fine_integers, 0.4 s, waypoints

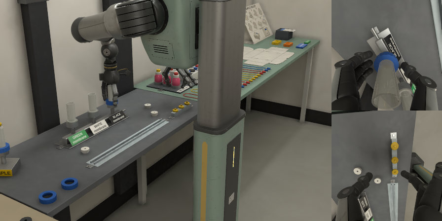R 314 -384 139, -2 0 -100, -100 0 2, 66, tips 0 -43 145, 23 103 129, 0 41 146, -23 102 129. L 498 -123 105, 0 1 -100, -84 54 0, 66, tips 0 43 145, 23 -40 146, 0 -41 147, -23 -41 147. Base. Camera -738 1305 806, 51 -77 -38, -84 -55 -1
31387,-38378,13900,22142,-22129,-267,6589,0,-4281,14496,2303,10303,12870,0,4078,14610,-2303,10227,12911,49769,-12274,10545,-14965,27544,88,6629,0,4306,14461,2303,-4028,14618,0,-4093,14674,-2303,-4066,14691,0,0,0

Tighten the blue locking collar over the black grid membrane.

31368,-38313,13982,22156,-22112,-399,6570,0,-4221,14494,2303,10266,12889,0,4114,14612,-2303,10234,12903,49794,-12298,10502,-14997,27529,69,6156,0,3956,14561,2303,-3678,14718,0,-3743,14674,-2303,-3716,14691,24,11,-1
